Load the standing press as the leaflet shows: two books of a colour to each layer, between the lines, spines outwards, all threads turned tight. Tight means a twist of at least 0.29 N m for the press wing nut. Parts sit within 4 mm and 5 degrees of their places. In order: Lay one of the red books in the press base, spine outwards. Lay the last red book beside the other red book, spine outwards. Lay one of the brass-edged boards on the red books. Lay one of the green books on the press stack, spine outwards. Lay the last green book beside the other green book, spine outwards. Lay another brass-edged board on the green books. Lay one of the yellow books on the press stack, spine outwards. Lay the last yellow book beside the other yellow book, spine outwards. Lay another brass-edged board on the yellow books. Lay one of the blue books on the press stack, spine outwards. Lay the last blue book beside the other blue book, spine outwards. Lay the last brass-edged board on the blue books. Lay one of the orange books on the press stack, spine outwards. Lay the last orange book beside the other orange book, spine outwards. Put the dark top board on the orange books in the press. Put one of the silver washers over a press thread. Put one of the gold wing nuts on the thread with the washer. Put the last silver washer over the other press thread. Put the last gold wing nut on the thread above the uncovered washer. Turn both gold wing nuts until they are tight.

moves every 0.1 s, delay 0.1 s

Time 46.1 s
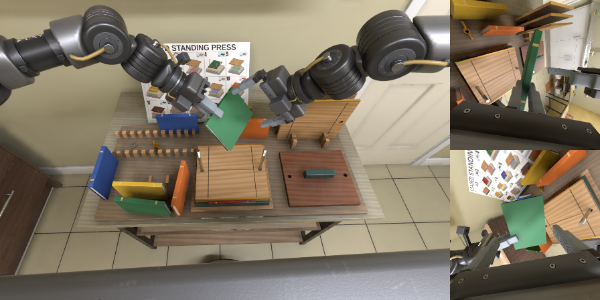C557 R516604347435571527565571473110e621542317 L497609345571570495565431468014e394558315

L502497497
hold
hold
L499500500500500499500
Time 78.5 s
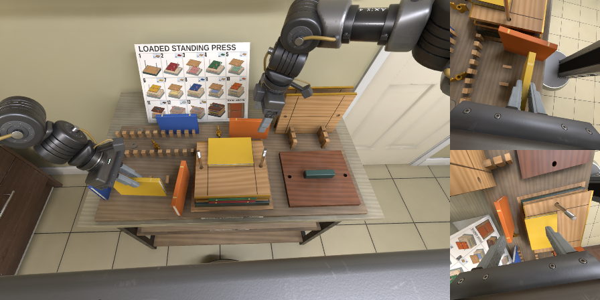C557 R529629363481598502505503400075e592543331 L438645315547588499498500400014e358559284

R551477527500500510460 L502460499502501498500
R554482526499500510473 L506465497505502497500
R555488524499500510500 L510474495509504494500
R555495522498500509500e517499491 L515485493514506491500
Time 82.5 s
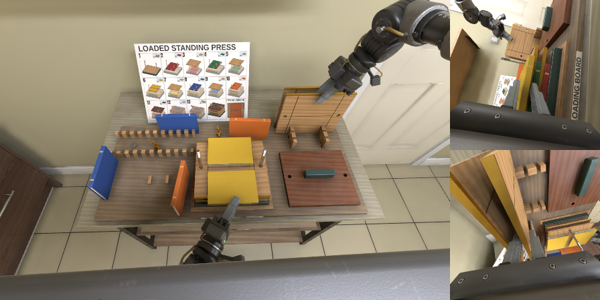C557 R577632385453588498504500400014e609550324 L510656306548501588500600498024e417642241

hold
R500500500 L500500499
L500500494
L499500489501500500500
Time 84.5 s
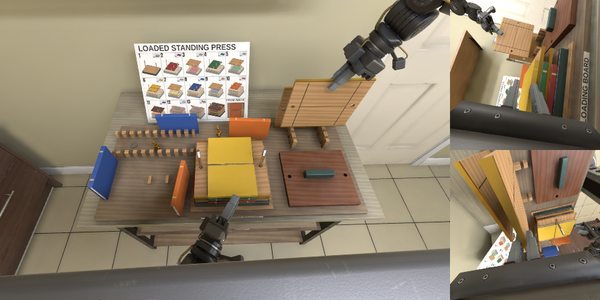C557 R577611376453588498504500400008e621538316 L509652304548500588500600500024e416642240

hold
hold
R498500496502500500500 L497498499499501500500
R496500491504499500500 L493497497497502499500
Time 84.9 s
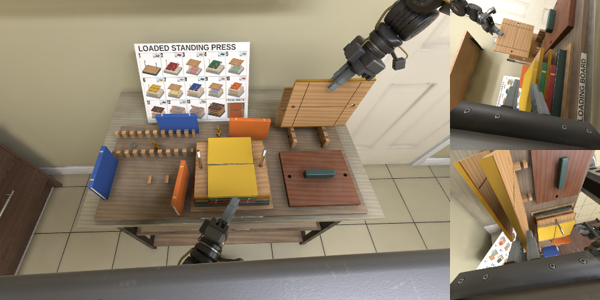C557 R577612376453588498504500400008e622538315 L509652304548500588500600500024e415642240

R493500482507499501500 L484495495494505497500
R490500475510499501500 L476494493490508495540e458485512
R486500466514498501500 L469492494486512494540
R483499461517497502500e537509459 L466490496482514494540
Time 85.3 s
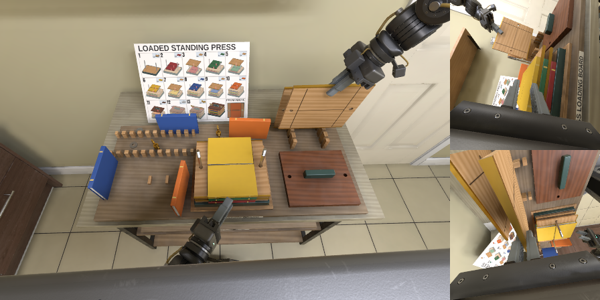C557 R574612368453588508505512401008e635542305 L502650302556507583504599489024e399636244

R481500459518497502500 L468489498480516495540
R480501461518498503500 L474488500479518496540
R479504466518498504500 L480488502478520497540
R479506472518497505500 L484488504479520498540
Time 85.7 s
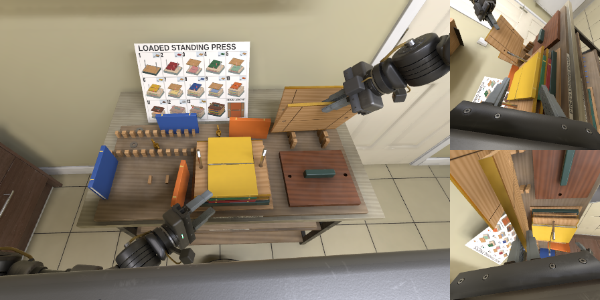C557 R567613352450581530507538408008e647547290 L490645301574523563505592460076e374616259

R478507477518497505500 L486488505479518500527
R477507480518497506500 L485487505478517501500e476436541
R476507481518498506500 L484486508478512503500e483440536
R476508482518498507500 L482486512478507506500
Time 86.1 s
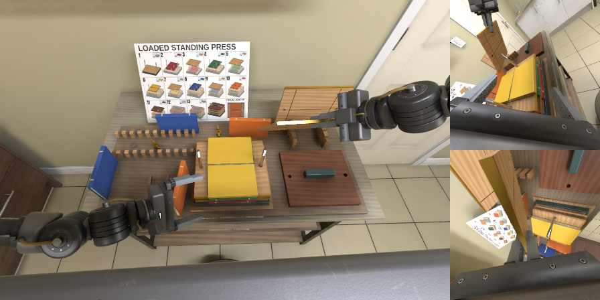C557 R557616343443567547506561421008e651555282 L484639302586537535494576435110e363591274

R475508483518498507500 L481485516478501511500
R474508485518498506500 L479484520479496515500
R473507487518499506500 L479484522479493517500
R471508488518499506500 L479483523479491517500
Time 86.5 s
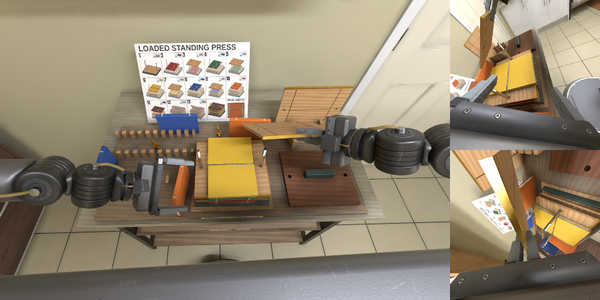C557 R547619336437548561502579439008e650569280 L475633309578558522485551415110e362571286

R470508488518500506500 L480479524480490518500
R468507488519501505500e474562505 L483474523481490519500e526437536
R465505486519502504500 L488467523482489520500e535432536
R462504483518503502500 L493461522483488520500
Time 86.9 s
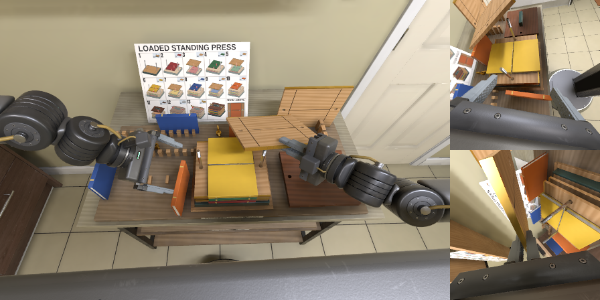C557 R535621332434526571495592461008e640593281 L467624318559580512489522403110e370546299

R459503480517506499500 L498460519486489518500
R456501478517508496500 L501463515489491515500
R455500477516509495500 L501473510493494511500
R456501477515508494500 L501483506496496507500
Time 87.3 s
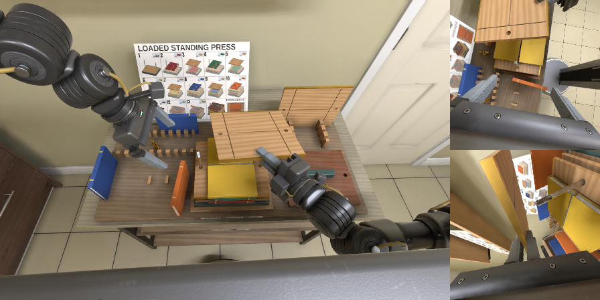C557 R518622324441511580495598483008e615624272 L466609325538592503501502400110e383527306

R464502481512507495500 L500492503
R473503486509505497500e461526470
R484503492506502498500e479514479
R493503496e491505490
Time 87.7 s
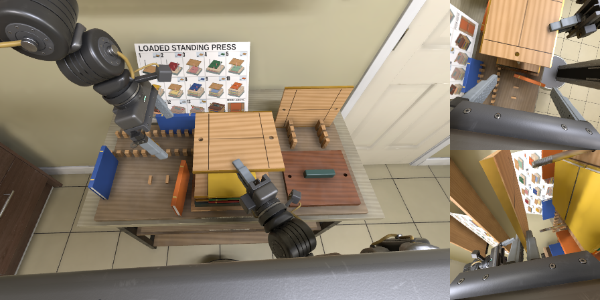C557 R507623317449502586499600497008e600636262 L466606327534594501504500400110e386524307

Re497501498
R499500499
R499499499501500500500
hold
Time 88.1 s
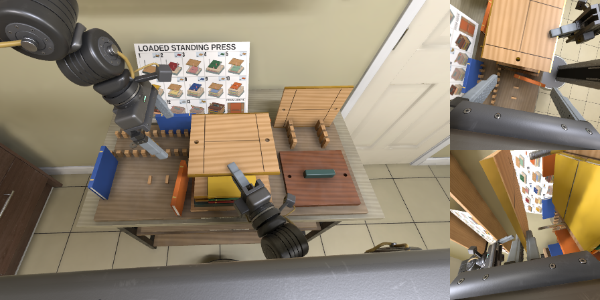C557 R504624316449501586500600499008e598637259 L466606327534594501504500400110e386524307

R500499500
R500502500502501500500
R501508499503501501500
R500513498
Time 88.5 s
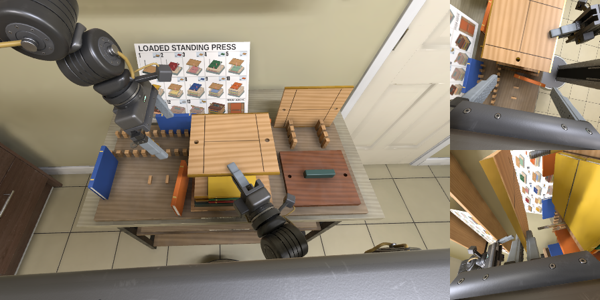C557 R504625316450500587500600500008e598638258 L466606327534594501504500400110e386524307

R500515499
R499514499
R500513500
R500511500
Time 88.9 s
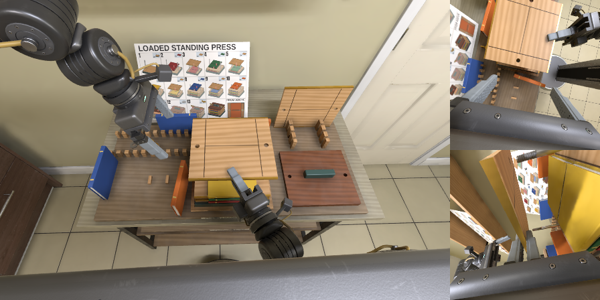C557 R504631316450499587500600501008e599637258 L466606327534594501504500400110e386524307

R501507500
R500503499
hold
R500499500502500500500
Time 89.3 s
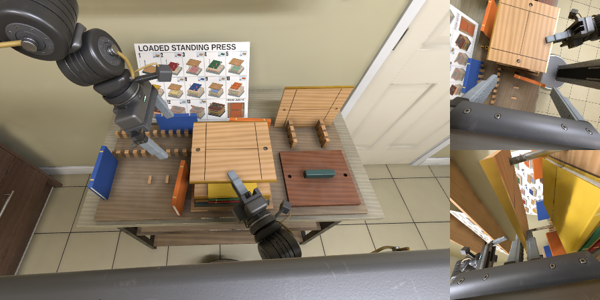C557 R504634316450499587500600500008e599637257 L466606327534594501504500400110e386524307

hold
hold
R500503500 L497502500500497500460
R500508499 L492505500499494501460
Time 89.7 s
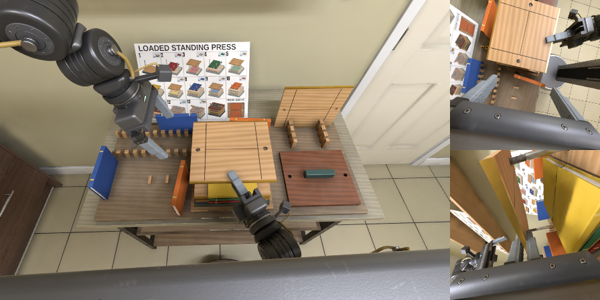C557 R505634316450499587500600501008e599637257 L466606327534594501504500400110e386524307

R500516499500500500500e500499502 L483509499499488501460
R500523499 L475513500499483501460
R499526500499500499500 L467518499499477501460e475510485
R499524500499500499500 L461522499499473501466e476512483
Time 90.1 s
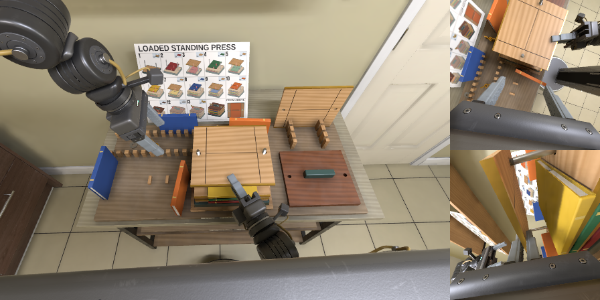C557 R505642316450499587500600501008e599638257 L459611327532594507523499403065e378528303

R500516500498500500500 L458523499499471502500
R500511500497500500500 L457523499498471502500
R500506500496500500500 L458523499498471502500
R500503500497500500500 L458523499499471502500
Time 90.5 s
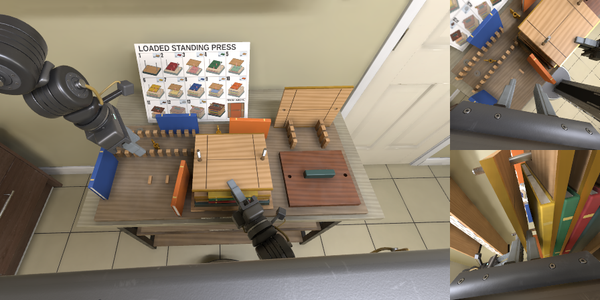C557 R504649316450504587500600496008e599638257 L442620326526595516560498420038e368534295

R500502499498500500500 L457524499499470502500
R500501499498500500510 L456524498499470502500e483513482
R500499499499500500506 L456523498498470501500e485511482
R501497500 L457522498498471501500
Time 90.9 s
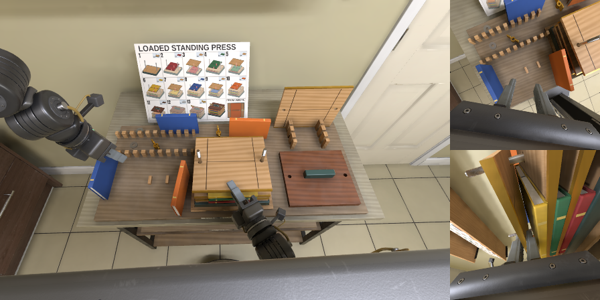C557 R504650316450508586500600491008e599638256 L426629326516596523585498448038e362539289

L458523498499472502500
L460523498499473502500
R500499500 L468520499499478502500
L475517499499483501500
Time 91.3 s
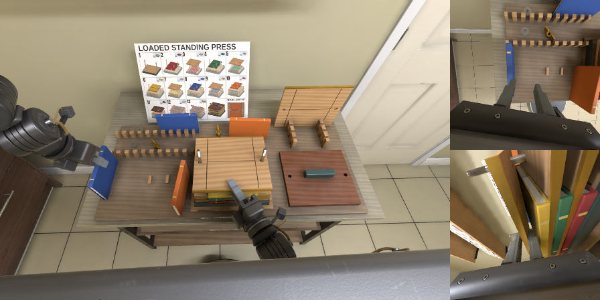C557 R505649316450508586500600491014e599637256 L409638325505597525599499485038e357544282

R500499497 L485512499500490501500
R500500493 L492507499500494501500
R500500488 L498503499
R501500484
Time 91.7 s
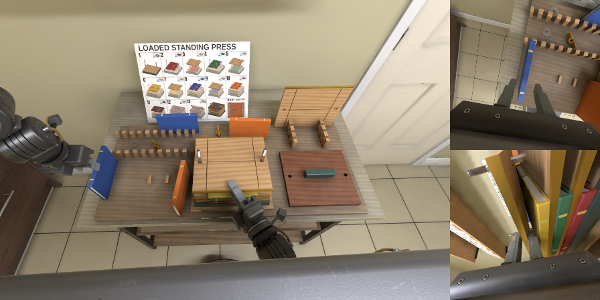C557 R505649314450508586501600491014e599638254 L401644324499597524600500504038e356547280

R501500482
R501501482
R500501486
R500501491
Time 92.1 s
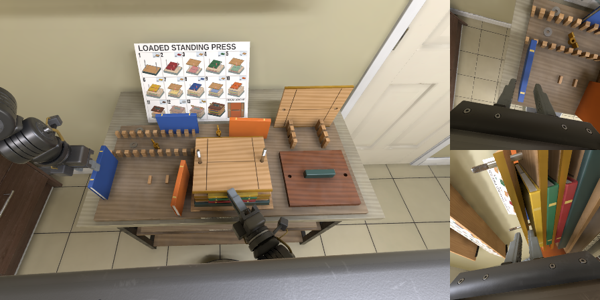C557 R505649307450508586500600491014e599638249 L401644324499597524600500504038e355547280

R500501495
hold
hold
hold
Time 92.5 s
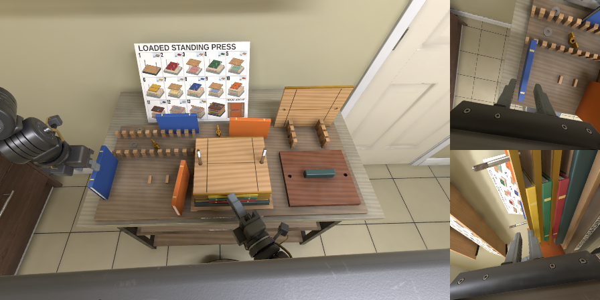C557 R505649305450508586500600491014e599639248 L401644324499597524600500503038e355547280

R500497501500498500500 L500504500
R501493502499496500500e509494511 L500510500
R502485506498493500500e518489521 L501519500
R503477510497488500540 L501524500
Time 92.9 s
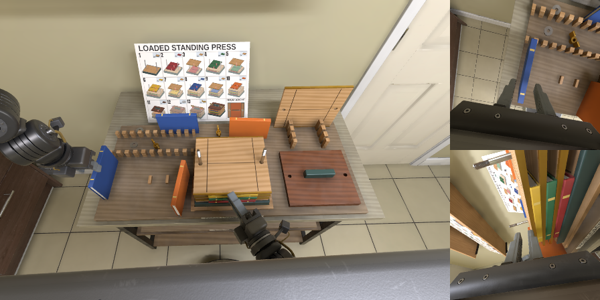C557 R505647307446509584501600490014e603637253 L401648324499597524600500503038e356550281

R504466516495483500540 L501522500
R506458520494478499540 L500515500501500499469
R507454522495475497540 L501508500
R509455522495474495540 L500503500500499500500
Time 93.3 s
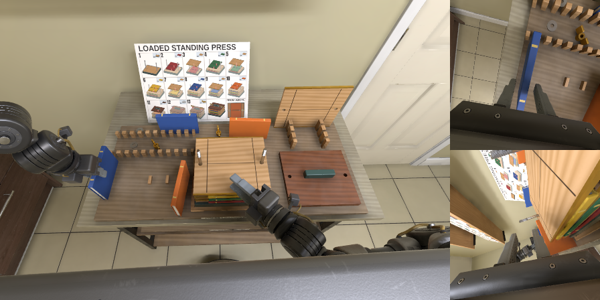C557 R507633313428514568505599484038e615627267 L402655324499597524600500503031e356554281

R510459523495476491540e545415555
R511465525496478487540e534420541 L500500500500500500500
R511469530496482482536e519428537 Le501497501
R511473535495487479500e504431541
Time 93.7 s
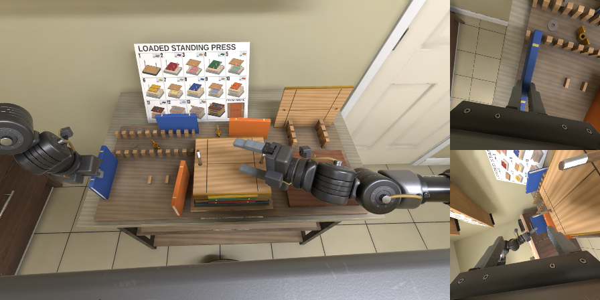C557 R510616324413531539527595484103e634588294 L401655324499597524600500504014e356554282

R511476541493493476500
R510479543492497476500
R509481540492500478500 L500496500
R507484533492502481500 L501491500
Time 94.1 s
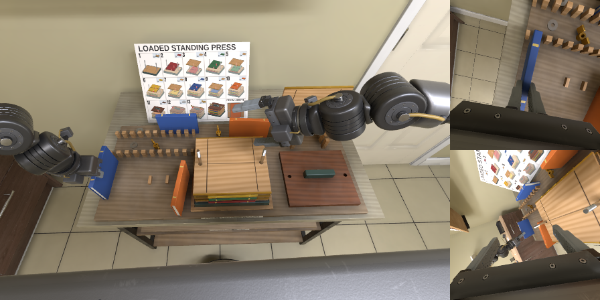C557 R515607340425560530555580478110e628562311 L402655324499597524600500504014e357553282

R505489522494502486500 L506483501500501499500
R504493513497501492500 L514475503500501498500
R503497506499501496500 L526467505499502496500
L536462507499503495500
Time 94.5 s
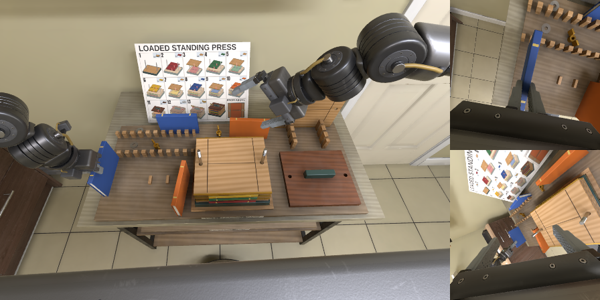C557 R516604347435571527565571472110e622552317 L407646325503597524600497502014e358549284

L545461509499504493500e514477518
L551462511499505491500e520477522
L554462512498506489500e519479520
L556463512498506488500e518482518
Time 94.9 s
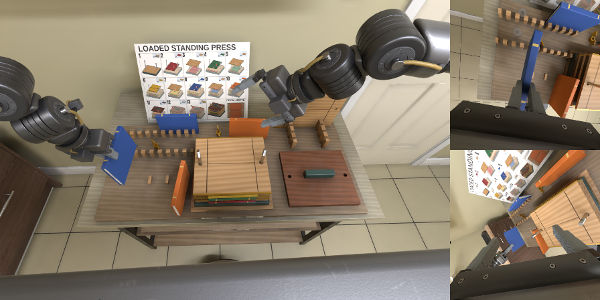C557 R516604347435571528565570472110e622552317 L424632329513597522599487497014e363541289

L557464512498507487500e518486517
L558466511497508485500e516491515
L560467512497508483500e515495514
L560470513497508482500e516500515
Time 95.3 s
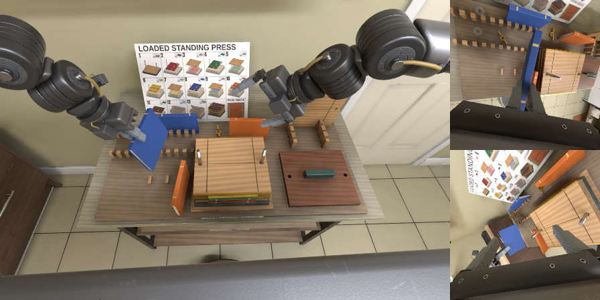C557 R516604347435571528565570472110e621552317 L450616335537592514593465487014e372535299

L562476513497509481500e520507518
L563481512497510481500e523511520
R500500500 L564488512497509482500
L563493511497508484500
